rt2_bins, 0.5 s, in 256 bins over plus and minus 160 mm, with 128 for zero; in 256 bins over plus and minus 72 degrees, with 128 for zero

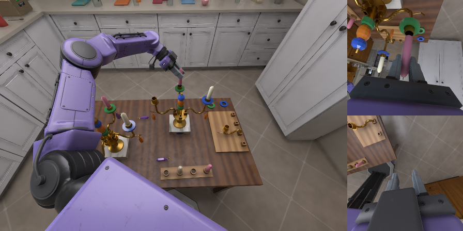R 522 -359 407, 0 0 -100, 39 -92 0, 35. L 647 280 304, 16 -70 -69, 97 25 -4, 23. Base. Head 29 54. Camera 114 35 746, 51 28 -81, 48 -88 0

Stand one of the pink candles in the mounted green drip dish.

0 128 128 128 128 128 128 159 128 128 118 128 128 128 254 128 128 128 128 128
